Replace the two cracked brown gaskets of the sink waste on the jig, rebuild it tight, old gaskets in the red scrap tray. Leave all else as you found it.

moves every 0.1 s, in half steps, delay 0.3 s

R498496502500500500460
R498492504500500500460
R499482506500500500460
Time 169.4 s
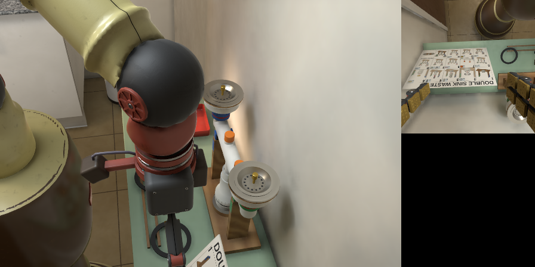C545 R492628323501600500481500598132e413522382

R506478517
R518480534500500500460
R532492556500500500460
R544506572500500500460
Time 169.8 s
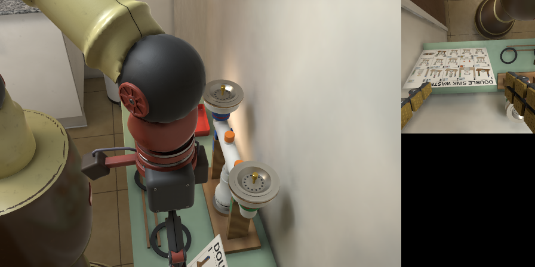C545 R493626324500600500481500598124e412522382

R551520582500500500460
R555524585500500500460
R555526585500500498460
R553526585502500498460
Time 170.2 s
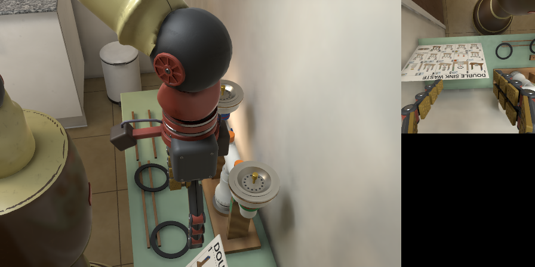C545 R500626336500600499481501598092e414522384

R550528586502500498460
R552528587502500498460
R555528585500500498463
R555530585
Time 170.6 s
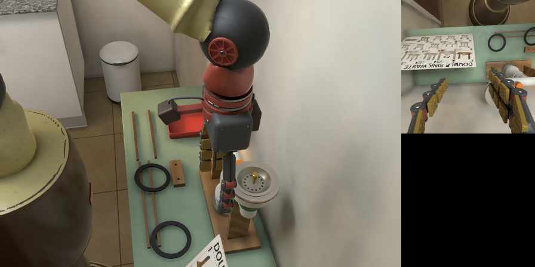C545 R511632351500600499481501598078e420523387

R551534582
R549538580
R541544565
R527550545
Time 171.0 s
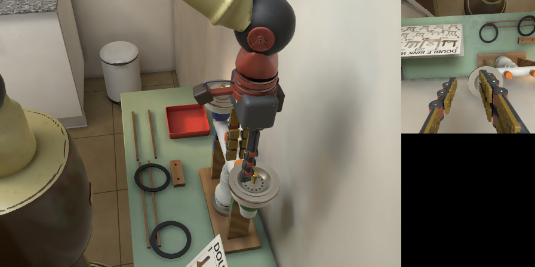C545 R524639371500600499481501598038e429526390

R513546524
R501532508
R496516500
hold
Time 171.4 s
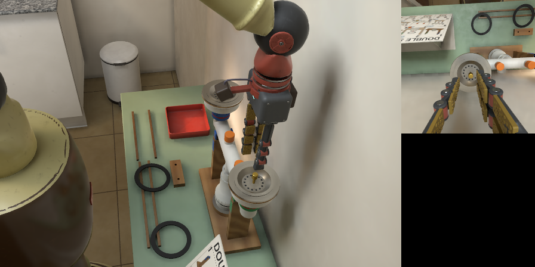C545 R532649383500600499481501598032e438531393

R498498498
hold
hold
hold
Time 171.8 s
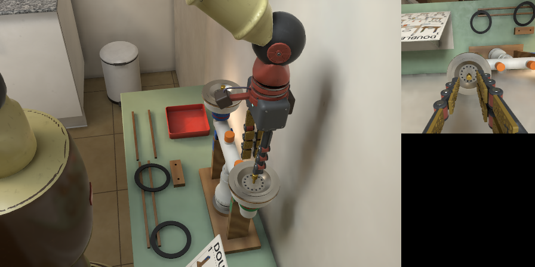C545 R532653383500600500481500598032e440532393

hold
R494494501
hold
hold
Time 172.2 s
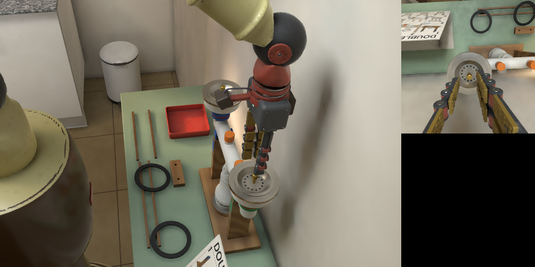C545 R532653383500600500481500598032e440532393

hold
hold
R500504500
R500512500
R504526502
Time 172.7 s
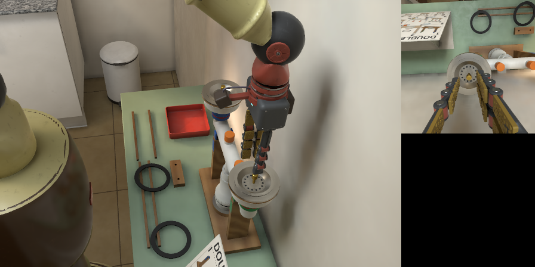C545 R532652383500600500481500598032e440532393

R507538505
R505544505
R502542502
R498528500500500500500
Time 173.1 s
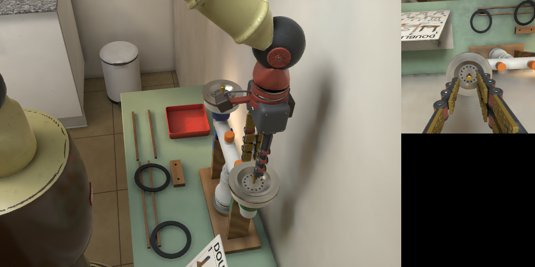C545 R533655383500600500481500598032e442533393

R496516500
R496504500
hold
hold
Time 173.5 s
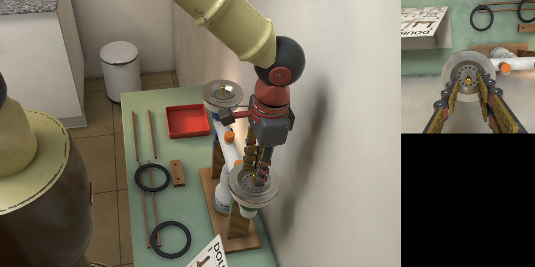C545 R534664384500600500481500598032e446536393

R498498500500500500468
hold
hold
hold
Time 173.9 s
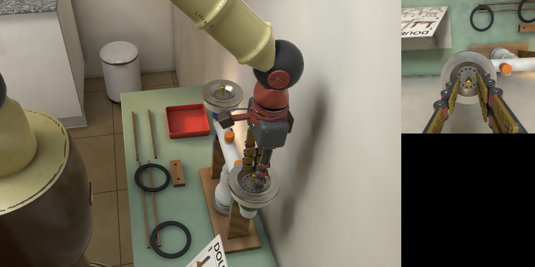C545 R534665384500600500481500598032e447537393

R496496502
hold
hold
hold
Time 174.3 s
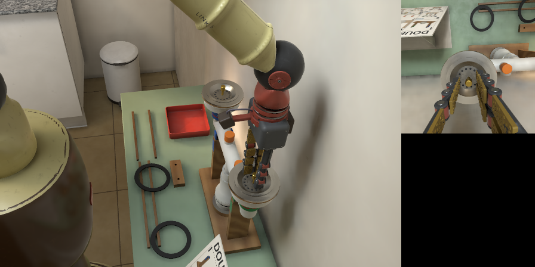C545 R534665384500600500481500598027e447537393

hold
hold
hold
hold
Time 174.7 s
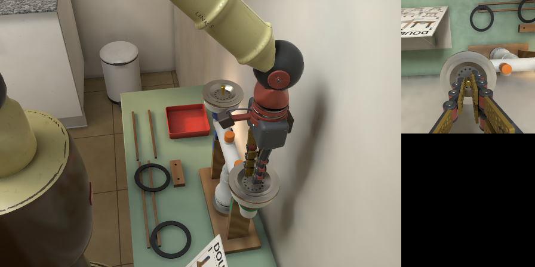C545 R534665384500600500481500598011e447537393

hold
hold
R498484500
R496470500
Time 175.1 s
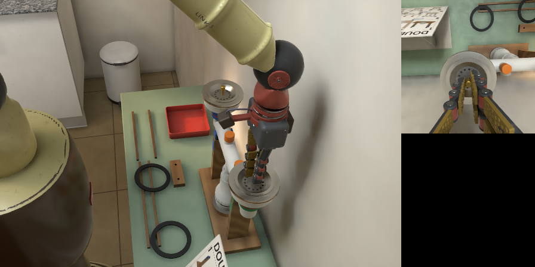C545 R534665384500600500481500598010e447537393

R494446503
R485434510500504500500
R469434525500516500500
R449452538500526500500
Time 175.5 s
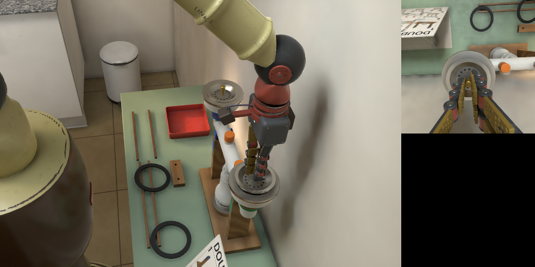C545 R534662384500600500481500598009e445536393

R438476549500532500500
R436498551500536500500
R436520551502540502500
R438534547502540502500
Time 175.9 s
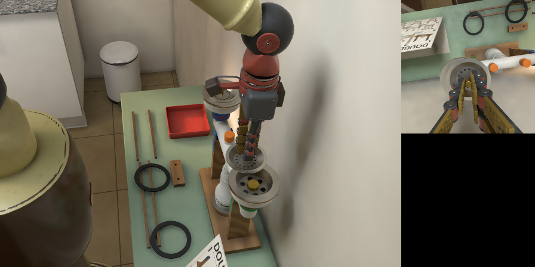C545 R527651390501600499494501600009e436530395

R441548543502540502500
R445558540500540500500
R447568538500540500500
R452574535500540500500
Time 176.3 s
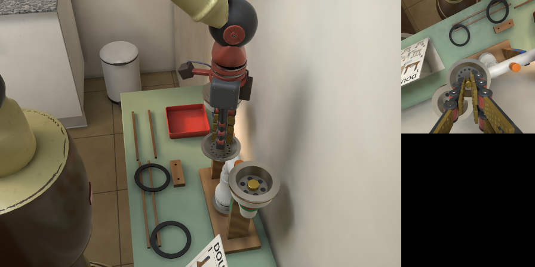C545 R514656400500600499521501598009e428527399

R456580531502540500500
R461586528502540498500
R467588524500540498500
R471590525500540500500
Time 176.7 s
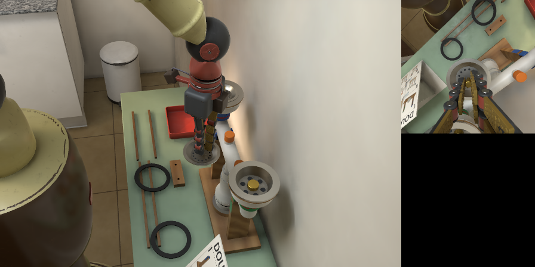C545 R504671408499600499549501587009e428529402

R477594524500540500500
R481594524502540498500
R485596524502540498500
R489596527500540498500
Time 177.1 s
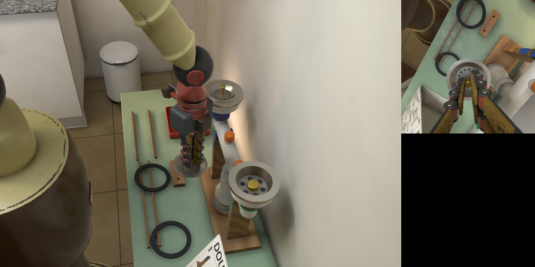C545 R498690414499600499571501570009e436535405

R491598529500538498500
R495600530500536498500
R497604528500532498500
R497606522500524498500
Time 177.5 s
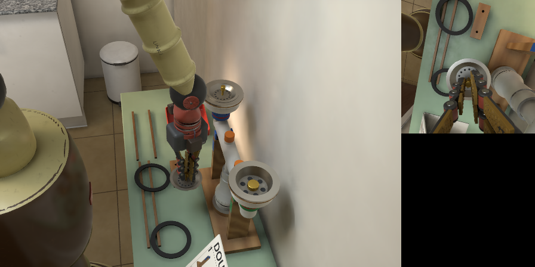C545 R495711419499600499588501547009e448546410

R498594514502514498500
R498576504
R498550498
R498530498500500496522
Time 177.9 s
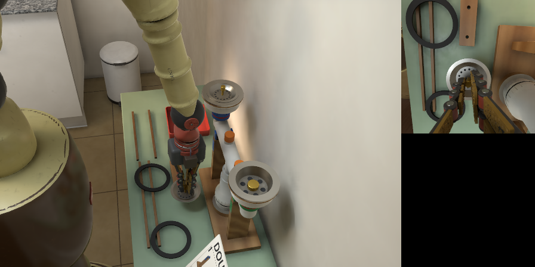C545 R495733425498600499596502528009e461562417

R500512498
hold
hold
hold
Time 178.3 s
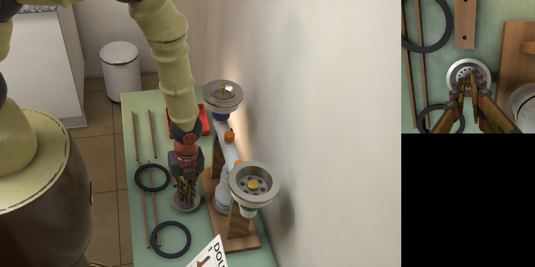C545 R495744425500600500596500526009e467573418

hold
hold
hold
hold
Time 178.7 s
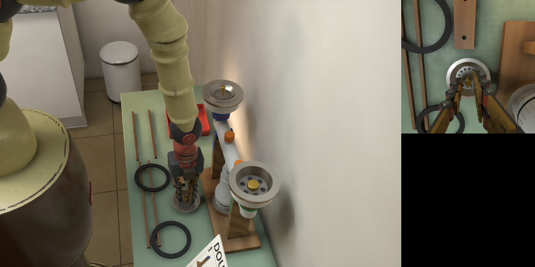C545 R495744425500600500596500527024e468573419

hold
hold
hold
R498496496
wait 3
R498488498
